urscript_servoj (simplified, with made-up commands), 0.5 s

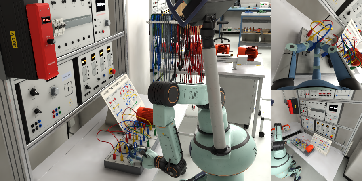R joints -67 60 126 -97 92 -90, 303 249 84, 95 -28 -14, -25 -96 15, 5, tips 0 -21 146, 5 1 146, -5 2 147. Torso joints 219. Base. Camera -141 1335 881, 33 -87 -36, -94 -34 -3
servoj([-1.1677, 1.0468, 2.1969, -1.6913, 1.6128, -1.5759])
rq_move(246)
set_thumb([0.000, -0.021, 0.146])
set_index([0.005, 0.001, 0.146])
set_middle([-0.005, 0.002, 0.147])
set_torso([0.219])
set_base([0.000, 0.000, 0.0000])

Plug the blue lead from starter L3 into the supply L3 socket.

servoj([-1.1714, 0.9890, 2.2290, -1.6994, 1.5186, -1.6029])
rq_move(210)
set_thumb([0.000, 0.002, 0.133])
set_index([-0.025, -0.015, 0.119])
set_middle([0.026, -0.015, 0.119])
